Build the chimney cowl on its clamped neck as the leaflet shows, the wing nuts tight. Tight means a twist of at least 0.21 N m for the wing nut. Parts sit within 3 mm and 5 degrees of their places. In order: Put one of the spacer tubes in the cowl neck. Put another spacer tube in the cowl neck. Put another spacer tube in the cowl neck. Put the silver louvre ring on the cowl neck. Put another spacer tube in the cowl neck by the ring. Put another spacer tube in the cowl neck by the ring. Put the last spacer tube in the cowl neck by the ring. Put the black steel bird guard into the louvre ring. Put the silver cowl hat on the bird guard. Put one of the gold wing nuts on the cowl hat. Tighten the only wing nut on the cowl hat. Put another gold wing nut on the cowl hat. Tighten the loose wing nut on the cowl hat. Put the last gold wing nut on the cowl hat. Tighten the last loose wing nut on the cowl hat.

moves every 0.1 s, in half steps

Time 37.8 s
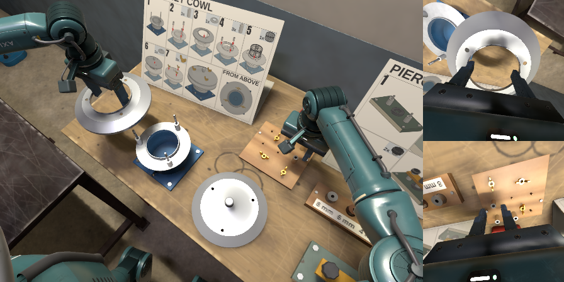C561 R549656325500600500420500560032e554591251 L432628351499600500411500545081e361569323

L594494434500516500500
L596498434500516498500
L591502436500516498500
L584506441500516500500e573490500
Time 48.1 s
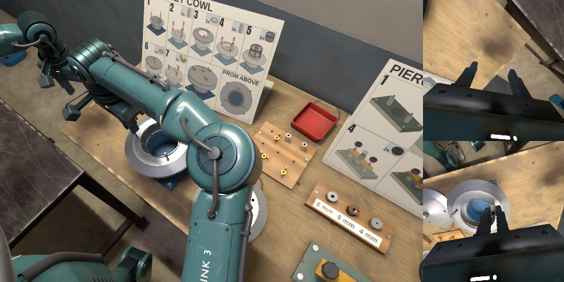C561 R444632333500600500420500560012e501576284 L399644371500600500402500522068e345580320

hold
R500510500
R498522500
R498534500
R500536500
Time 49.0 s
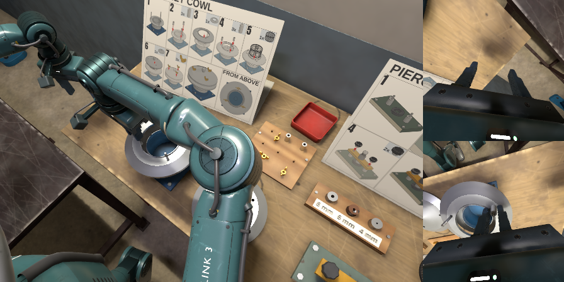C561 R444640333500600500420500560023e501580285 L399644371500600500402500522068e345580320

hold
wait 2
R500490500
R502478500
R514464500e505476493
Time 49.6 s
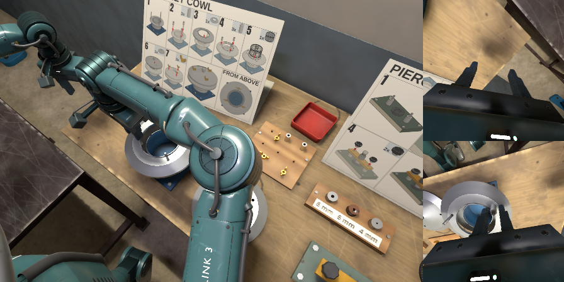C561 R444638333500600500420500560023e501579285 L399644371500600500402500522068e345580320

R528458500500500500503
R555464501
R579478501
R599490502
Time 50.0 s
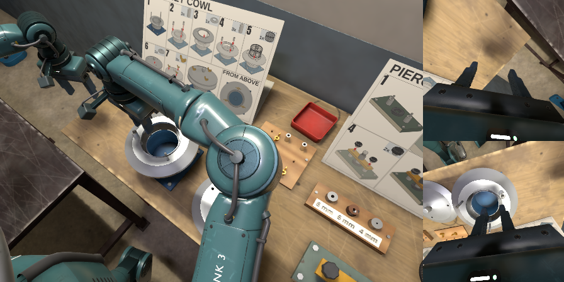C561 R455631333500600500420500560026e509575282 L399644371500600500402500522068e345580320

R605498501e571498473
R609500501e570498469
R609500501498502498503e564502468
R609504501e560506467
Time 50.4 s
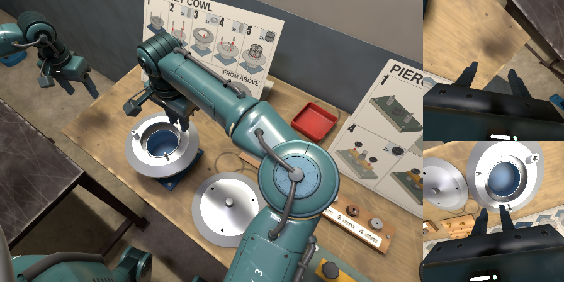C561 R477630334500600500420500561028e524575275 L399643371500600500402500522068e345580320

R609508501
R605516501
R603526500
R603534500
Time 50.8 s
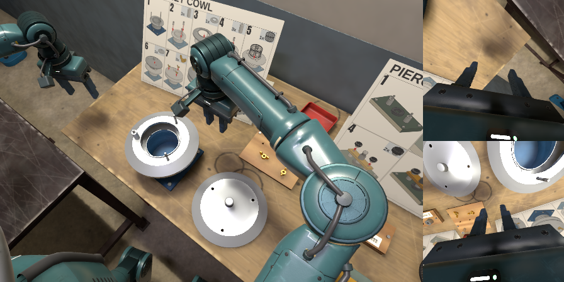C561 R499634334500600499421500561029e535578269 L399644371500600500402500522068e345580320

R603536502e539520472
R601538502500500500503e535520471
R599540500e530522476
R601540500
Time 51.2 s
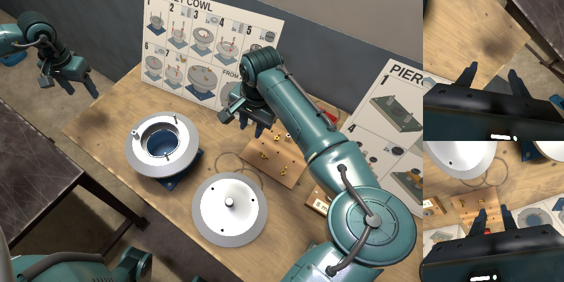C561 R520641335499600500421500561032e543583263 L399644371500600500402500522068e345580320

R601540500500500498500
R601538500
R601538500
R595536501
